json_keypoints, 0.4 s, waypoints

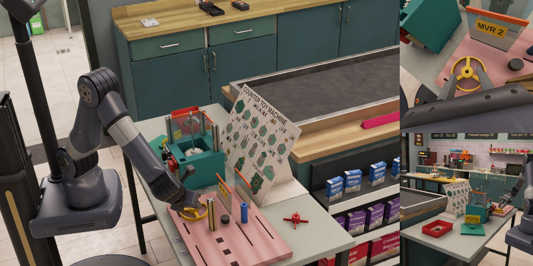R 422 -182 853, 33 55 -77, 86 -51 0, 46. Base. Camera 376 -1390 1805, 7 87 -50, 99 -12 -7
{"arm": {"points": [382.2, -248.3, 944.6, 393.5, -165.1, 852.7, 450.2, -199.0, 852.7]}, "base": [0.0, 0.0, 0.000]}

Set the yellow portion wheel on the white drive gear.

{"arm": {"points": [389.8, -235.2, 926.7, 401.1, -152.1, 834.8, 457.8, -186.0, 834.8]}, "base": [0.1, 0.1, 0.000]}
